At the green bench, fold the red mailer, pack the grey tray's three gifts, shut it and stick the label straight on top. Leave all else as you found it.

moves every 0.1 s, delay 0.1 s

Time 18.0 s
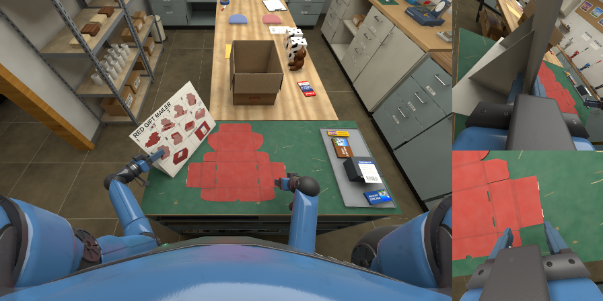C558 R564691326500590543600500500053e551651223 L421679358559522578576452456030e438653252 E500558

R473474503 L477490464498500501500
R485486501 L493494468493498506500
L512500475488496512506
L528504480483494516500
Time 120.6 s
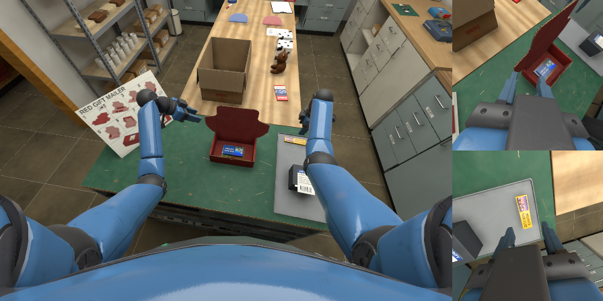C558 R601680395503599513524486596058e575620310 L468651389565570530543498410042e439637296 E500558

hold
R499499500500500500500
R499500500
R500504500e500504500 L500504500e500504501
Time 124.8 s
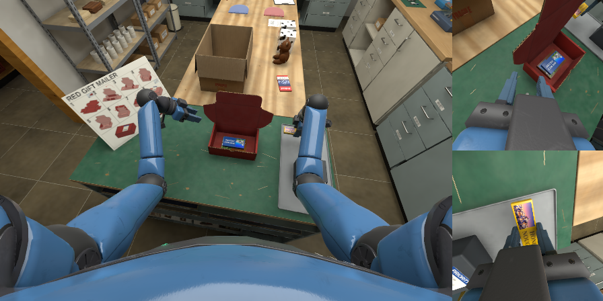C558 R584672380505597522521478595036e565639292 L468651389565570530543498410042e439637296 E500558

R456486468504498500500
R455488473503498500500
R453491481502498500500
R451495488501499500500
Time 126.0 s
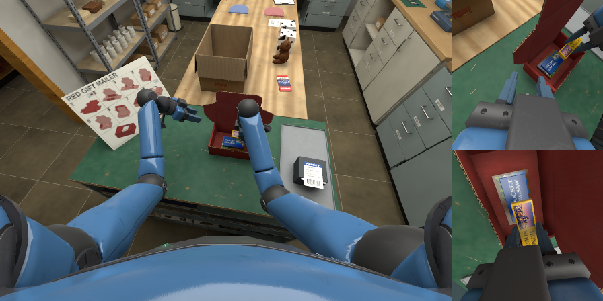C558 R517669374505597523517477596036e539639290 L468651389565570530543498410042e440637296 E500558

R475501506
hold
hold
L501499499
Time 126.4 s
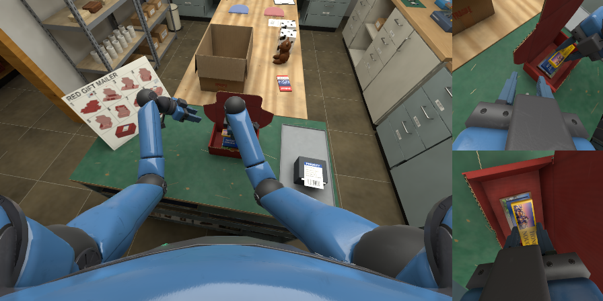C558 R511669376504597522518478596036e536637292 L468651389565570530543498410042e440637296 E500558

hold
R500503500499500500500
R500512503495500501500
R501521505493500501500
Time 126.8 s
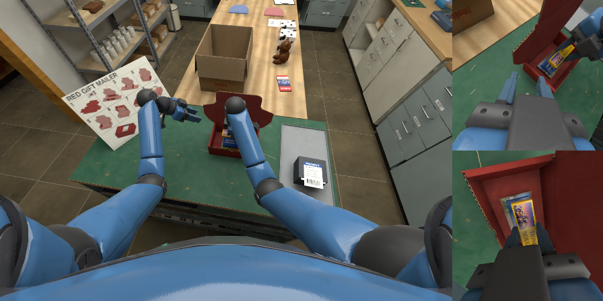C558 R511672377503598519518481597036e536636294 L468651389565570530543498410042e440637297 E500558

R501527504495500501500
R501527501498500501500
R501518500
R500509499
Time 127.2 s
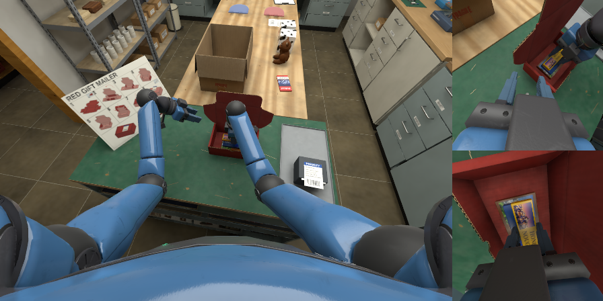C558 R511682377502599514518486597036e536636295 L468651389565570530543498410042e439637296 E500558

R499503499
hold
R500500500
hold
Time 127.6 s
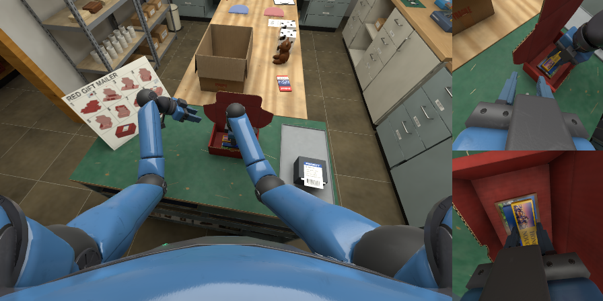C558 R511683378502599514518486597036e536636295 L468651389565570530543498410042e440637296 E500558

R500500500500500500512 L501498502
L502491509
R500494499 L503485516500500501500
R500480498501500500500 L504484518
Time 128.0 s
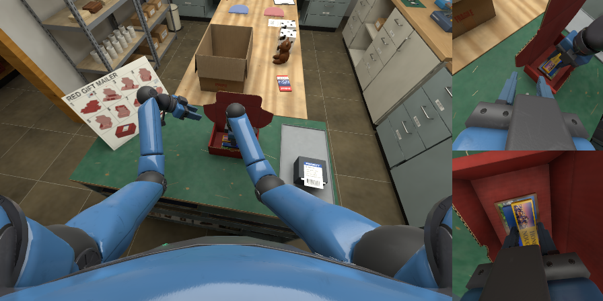C558 R511682378502599514518486597048e536636295 L469648393565570530543498410042e440633301 E500558

R501466497504500500500 L503486516
R504455492509501501500 L501492508
R510450487513503504500 L500497501501500500500
R520449485513506510500
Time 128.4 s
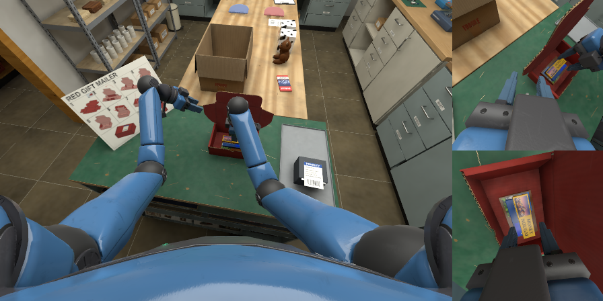C558 R513664374500596527521474594048e538639289 L470645397565570530543498410042e440630304 E500558

R528451485512507515496
R531454487512508517500
R532458490511508517494
R533464494509508518500
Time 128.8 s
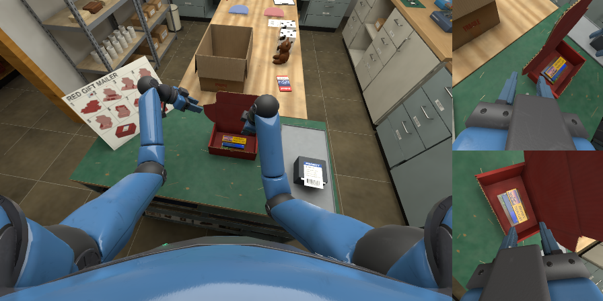C558 R526644369482588545538464585046e547645283 L469644397565570530543499410042e439630305 E500558

R534473499506509519500
R535485506503510519500
R537497513499510520500
R540510520495510521500
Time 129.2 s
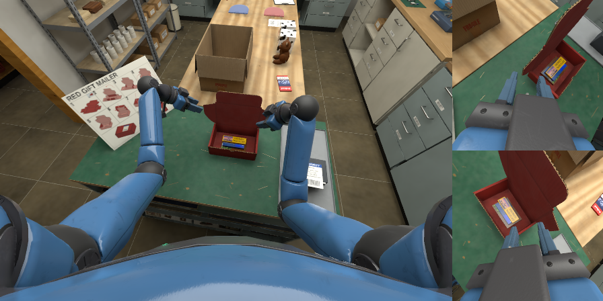C558 R541636371464577553560475576042e558645282 L470644397565570530543499410042e440630305 E500558

R540518525493509520500
R534518523494508517500
R525514517495507513500
R512507508497504507500
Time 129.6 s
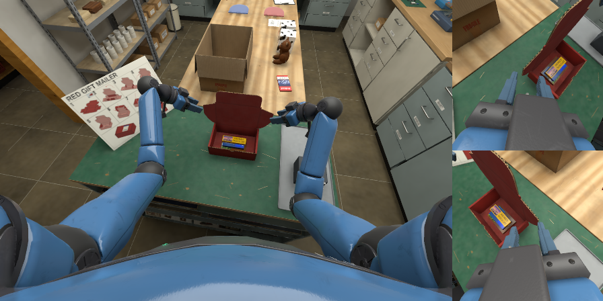C558 R556644380451571551572500569042e566643284 L469644397565570530543499410042e439630304 E500558

hold
R499499499
hold
hold
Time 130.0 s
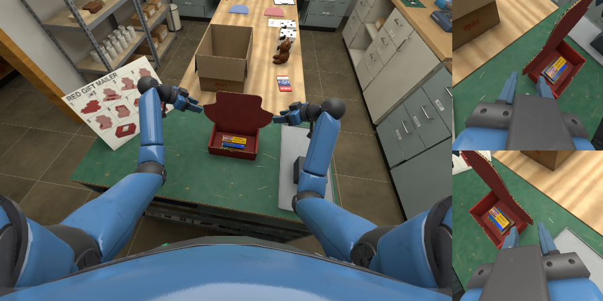C558 R557644381450570551573502569042e567643285 L470644397565570530543499410042e440630305 E500558

R496505505 L506505503
R492511509500499500500 L511511505
R489516512 L515515506
R487518513 L517517507
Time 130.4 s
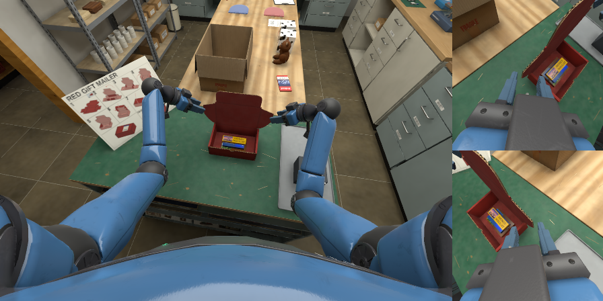C558 R554649384450570550572502569042e565643285 L474648399565570530543498410042e442630305 E500558

R488516512 L515516507
R491512509500500500494 L512512505500499500494
R495506504 L507506502
hold
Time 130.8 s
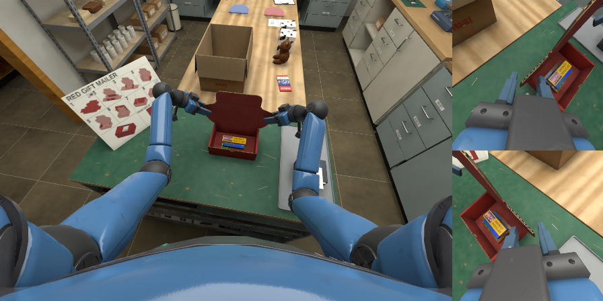C558 R550654388450570550572502570042e563642286 L479654401565570530544498410042e444630305 E500558

hold
R500499500501500500494 L500499499500500500494
L500500500
R500500500500500500497 L500500500500500500495
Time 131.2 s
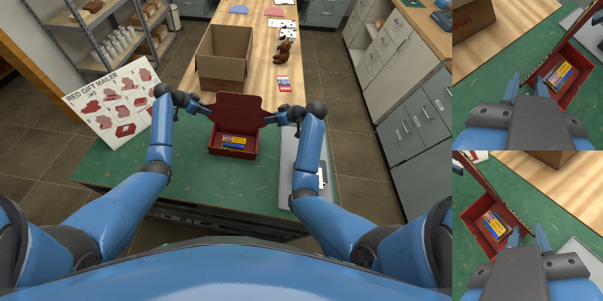C558 R550654389450570551572501569030e563643286 L479654401565570530544498410032e444630305 E500558

hold
R500500499500500500494 L499500499500500500494
R501499495 L498499496
R501499492500500500494 L497499493500500501494
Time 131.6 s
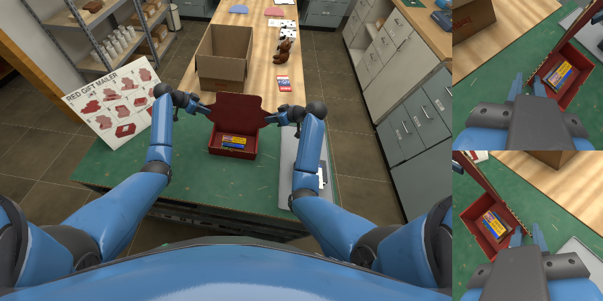C558 R550654388450570551572501569021e563643285 L479654400565570530544498410022e444630304 E500558

R499499490 L497499490
R497499490500500500494 L499500489500500500494
R495499490 L501500488
R493499491500502500496 L503499489500498500496
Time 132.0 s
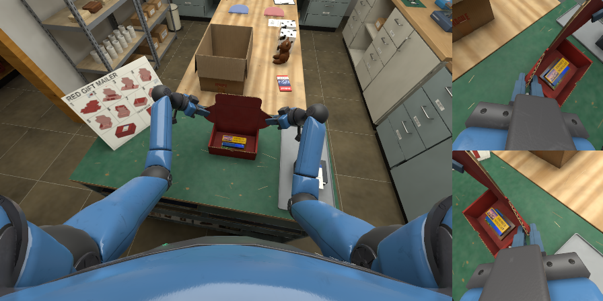C558 R549654383450570551572501569013e563645282 L478654396564571530544499410013e444633301 E500558

R491500492500511500500 L506499490500489500500
R491500493500521499497 L507500490500479500497
R490499493500525499500 L507500490500474500500
R490499494500526500500 L508499491500473500500
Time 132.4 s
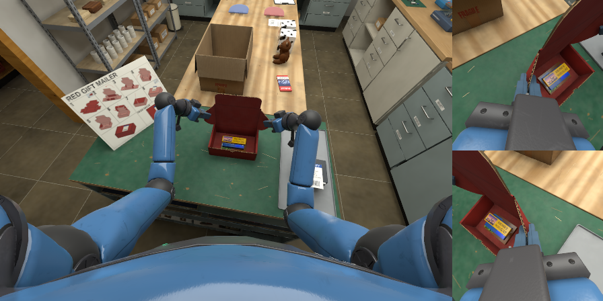C558 R545654380465571561588501548007e558649273 L480654392553571546566499425007e447641290 E500558

R489499496500527500500 L509500493500474500500
R489499498500527499497 L510500495501474500497
R490499499501526499500 L510500496501474501500
R490499500501526500500 L510500496500474501500
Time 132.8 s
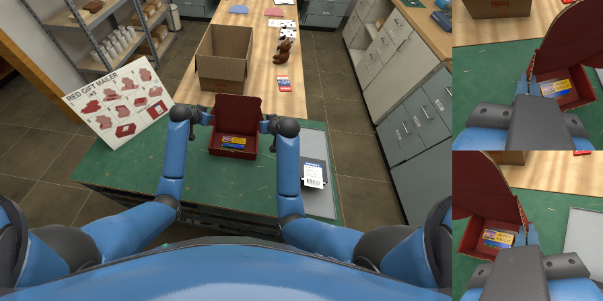C558 R541654379493571570599500510006e552650268 L484654389530571564590500457006e453646280 E500558

R489499501500527500500 L511500496500473500500
R490500501500525499500 L511500497501475500500
R493502496502515499500 L506503494502485500500
R496505491503504500500 L501506490503496499500
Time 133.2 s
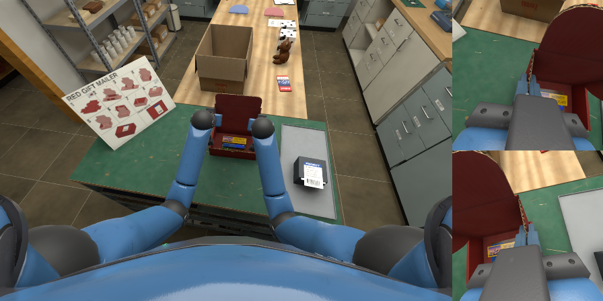C558 R538654378517570569597500477006e547650269 L487654387508570571599500489006e458646277 E500558

R497509486504499500500 L498509486504501499500
R497511484505498500500 L498512484504502498500
R497514484505498500500 L498515484505502498500
R497515486506499499500 L498517486505502499500
